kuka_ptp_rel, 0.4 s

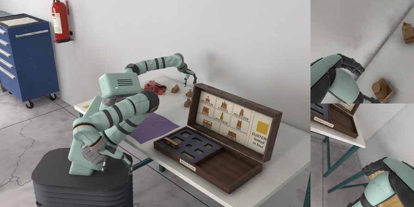R joints 152 21 64 138 6 141 -7, 258 -388 186, 0 0 -100, 100 0 0, 81, tips 13 -10 103, 18 89 104, 3 90 105. L joints 140 114 -117 73 108 -74 45, 518 681 89, -1 0 -100, -79 -61 1, 61, tips 12 -2 104, 18 -76 106, 4 -76 105. Torso joints 89. Base. Camera 520 -1407 953, -10 90 -43, 99 10 -3

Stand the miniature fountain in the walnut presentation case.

L: PTP_REL {A1 -1.04, A2 -1.51, A3 -0.95, A4 -2.63, A5 0.89, A6 1.88, A7 -1.25}
L: GRIP(61.5)
